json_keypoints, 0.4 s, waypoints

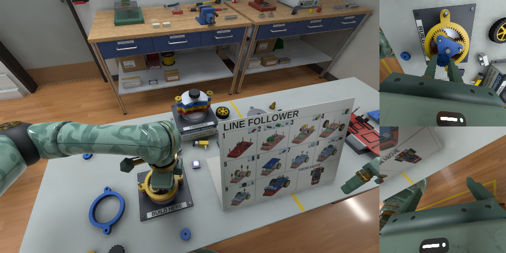R 298 -496 115, -11 0 -99, 1 -100 0, 110. L 330 63 94, 1 0 -100, 100 -4 1, 27. Base. Head 0 50. Camera 144 0 567, 64 0 -77, 0 -100 0
{"right": {"points": [311.7, -495.6, 234.4, 297.9, -431.0, 115.0, 298.9, -560.9, 115.3]}, "left": {"points": [329.4, 63.6, 213.8, 354.0, 62.5, 94.0, 306.9, 64.2, 93.6]}, "base": [0.0, 0.0, 0.000], "head": [0.002, 0.872]}

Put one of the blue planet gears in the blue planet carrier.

{"left": {"points": [328.7, 63.2, 209.6, 339.8, 62.5, 89.7, 319.9, 63.2, 89.5]}, "base": [0.1, 0.1, 0.000], "head": [-0.001, 0.875]}
